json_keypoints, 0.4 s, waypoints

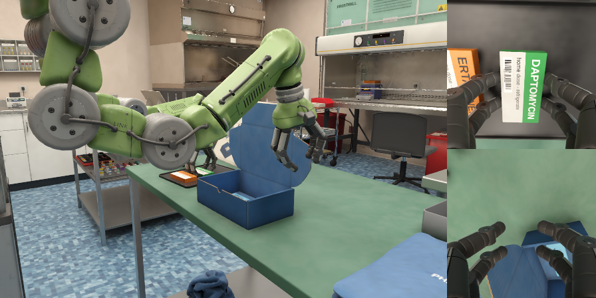R 523 -235 186, 28 1 -96, -91 31 -26, 39, tips 18 -27 147, 18 28 146, -18 27 147, -18 -28 147. L 564 333 19, 0 0 -100, 99 12 0, 48, tips 19 32 146, 18 -31 146, -18 -32 146, -18 32 146. Base. Camera -48 -793 383, 52 82 -21, 84 -54 -1
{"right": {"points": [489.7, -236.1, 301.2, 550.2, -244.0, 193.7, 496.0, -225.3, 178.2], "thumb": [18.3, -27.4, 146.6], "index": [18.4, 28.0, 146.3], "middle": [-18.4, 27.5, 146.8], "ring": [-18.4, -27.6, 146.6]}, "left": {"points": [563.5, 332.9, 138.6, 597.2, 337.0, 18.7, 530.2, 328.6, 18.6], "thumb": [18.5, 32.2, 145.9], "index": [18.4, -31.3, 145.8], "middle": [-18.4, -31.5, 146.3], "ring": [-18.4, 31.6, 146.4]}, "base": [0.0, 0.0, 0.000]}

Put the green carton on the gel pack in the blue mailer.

{"right": {"points": [490.1, -236.1, 301.1, 550.8, -244.0, 193.6, 496.3, -225.2, 178.1], "thumb": [18.3, -27.7, 146.7], "index": [18.4, 28.1, 146.7], "middle": [-18.4, 27.8, 146.9], "ring": [-18.4, -28.3, 147.1]}, "left": {"points": [557.9, 323.3, 209.3, 584.0, 326.6, 89.3, 531.8, 320.1, 89.3], "thumb": [18.5, 27.4, 145.3], "index": [18.4, -23.5, 144.4], "middle": [-18.4, -22.3, 144.9], "ring": [-18.4, 22.9, 144.4]}, "base": [0.1, 0.1, 0.000]}
